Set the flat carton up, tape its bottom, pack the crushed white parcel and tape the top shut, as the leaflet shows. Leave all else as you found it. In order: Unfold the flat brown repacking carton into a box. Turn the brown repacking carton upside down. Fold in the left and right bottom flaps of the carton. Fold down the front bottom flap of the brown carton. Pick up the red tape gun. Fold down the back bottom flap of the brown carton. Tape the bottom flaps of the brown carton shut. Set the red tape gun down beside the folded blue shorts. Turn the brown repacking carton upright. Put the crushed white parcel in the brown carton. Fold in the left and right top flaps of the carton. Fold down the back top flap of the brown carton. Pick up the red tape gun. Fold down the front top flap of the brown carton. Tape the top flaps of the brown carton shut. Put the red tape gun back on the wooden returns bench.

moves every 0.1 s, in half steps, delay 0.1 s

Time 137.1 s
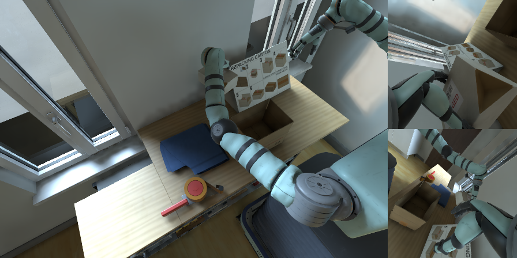C556 R607640426501600499403501476070t513498604i518581606m503581605e688625403 L519662429473592529425499434080t514521598i518403599m504404602e517642332

B460520501
B467516500
B481509500
hold
hold
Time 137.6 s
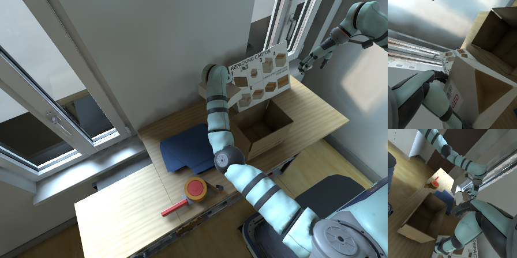C556 R607637402501600501403501476070t513498604i518581606m503581605e687625384 L519659405473591531425501434080t513522598i518403599m504404602e519642313

hold
hold
hold
hold
hold
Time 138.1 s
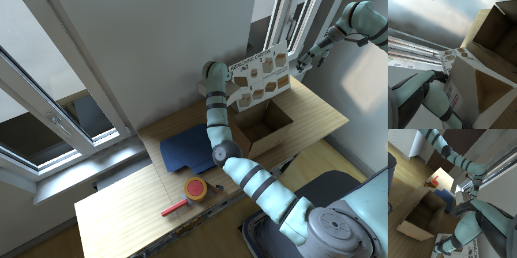C556 R607639406501600500403501476070t513498604i518581606m503581605e688625384 L519661409473591530425500433080t513521598i518403599m504404602e518642312

hold
hold
hold
Lt499483506
hold
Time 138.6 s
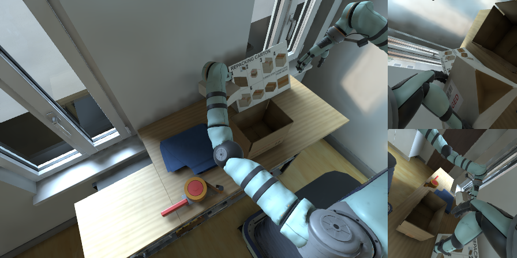C556 R607639407501600500403501476070t513498604i518581606m503581605e688625384 L519661409473592530425500433080t513521598i518403599m504404602e518642313

hold
hold
hold
R500504500 L507498495500494500500
R502512499 L516500490500486500500
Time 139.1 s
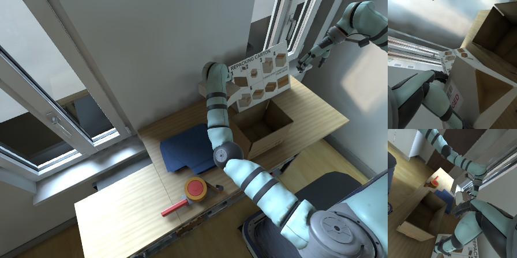C556 R607639406501600500403501476070t513498604i518581606m503581605e688625384 L519661408473591530426500433080t514522598i518403600m504404602e518642313

R504522499 L528502483499478498500
R506530498 L539504479497468499500
R508540499 L549508476497460497500
R510548503 L556510473499454496500t497483505m499512502
R508550504 L558512472499452496500
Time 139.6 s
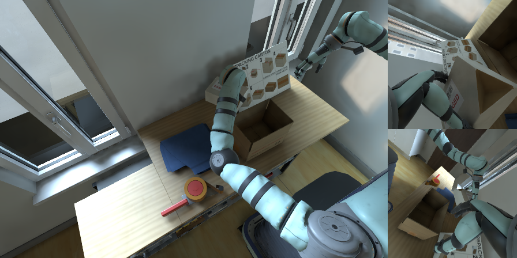C556 R609648407501600500403501476070t513498604i518581606m503581605e690630384 L529664404467592520448499414080t514522598i518403600m504404602e515646309

R505550502 L558512472497450497500
R507552502 L556512473496450495500
R508550504 L557512475496452495500
R508550504 L558512472497452497500
R507550502 L558510472497450497500i500521506
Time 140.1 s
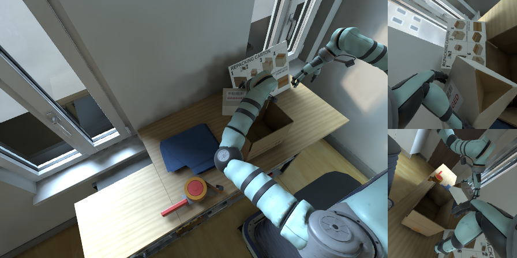C556 R610663409501600500403500476070t513498604i518581606m503581605e693638383 L544669396465594501492498400080t514521598i518403599m503404602e519647312

R507550502 L556510473497450497500
R507550502 L556512473497450497500
R504548500501502502500 L554514474497452497500
R504544500 L550520475497456497500t496485505i500521506m500513502
R504534500500500500500 L539536479495464498500
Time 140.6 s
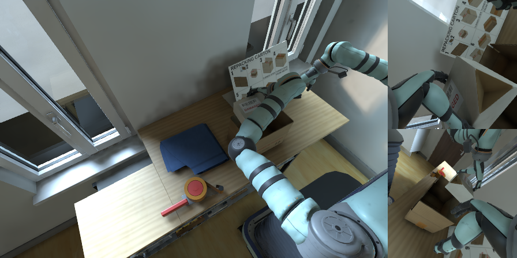C556 R612678410500600500403500477070t513498604i518581606m503581605e695646381 L559674389471594483538495408080t514521598i518403599m503404602e530647320

R502524499 L528552483494472496500
R500514500 L517568489496480495500
R499506498 L508578493497490497500e517528500
L500576496497496499500e509526497
L499572496497496499500
